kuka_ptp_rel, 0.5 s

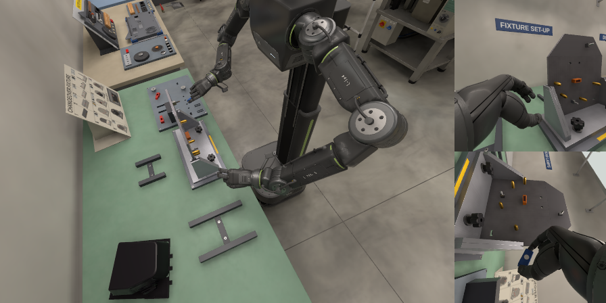R joints 11 45 -59 129 -43 -51 29, 448 -106 1045, 81 -24 -53, 49 77 40, 19, tips 13 17 104, 13 60 105, 5 38 53, -9 36 47, -18 35 42. L joints 65 83 -114 101 54 36 54, 446 314 1035, 30 -73 -62, -89 2 -46, 30, tips 12 -18 104, 20 -61 106, 5 -61 106, -8 -34 56, -18 -33 50. Torso joints 889. Base. Camera 522 691 1701, -14 -56 -82, -92 38 -11

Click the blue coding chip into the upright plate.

R: PTP_REL {A1 10.21, A2 -3.12, A3 -10.82, A4 -7.48, A5 7.93, A6 6.12, A7 -15.75}
R: GRIP(4.1)
R: SET_thumb({thumb_x 0.7, thumb_y 3.2, thumb_z -2.0})
R: SET_index({index_x 1.4, index_y -3.5, index_z -2.2})
L: PTP_REL {A1 -0.04, A2 -0.03, A3 -0.01, A4 -0.04, A5 0.04, A6 0.06, A7 -0.05}
